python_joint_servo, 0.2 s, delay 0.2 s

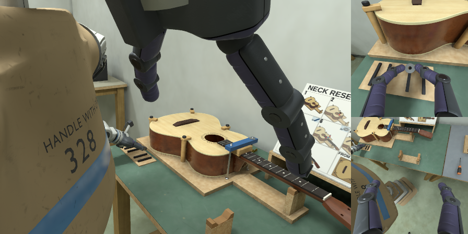R joints 125 48 -43 144 -84 46 -102, 231 -164 536, 32 46 -83, 69 -71 -13, 126, tips 0 -74 146, 0 74 147. L joints -25 13 72 73 -39 -7 107, 143 723 57, 64 53 -56, 64 -77 0, 20, tips 0 20 146, 0 -17 147. Torso joints 706. Base. Camera 181 -365 612, 10 93 -35, 100 -9 4
right.servo_j([2.181, 0.839, -0.747, 2.508, -1.459, 0.798, -1.787])
right.gripper.move(0.126)
right.move_thumb(0.000, -0.074, 0.146)
right.move_index(0.000, 0.074, 0.147)
left.servo_j([-0.439, 0.232, 1.250, 1.270, -0.684, -0.131, 1.859])
left.gripper.move(0.020)
left.move_thumb(0.000, 0.020, 0.146)
left.move_index(0.000, -0.017, 0.147)
torso.move(0.706)
base.move(0.000, 0.000, 0.000)

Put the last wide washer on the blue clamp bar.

right.servo_j([2.180, 0.840, -0.747, 2.509, -1.458, 0.798, -1.788])
left.servo_j([-0.436, 0.207, 1.254, 1.354, -0.691, -0.181, 1.889])
left.gripper.move(0.017)
left.move_thumb(0.000, 0.018, 0.145)
left.move_index(0.000, -0.015, 0.146)
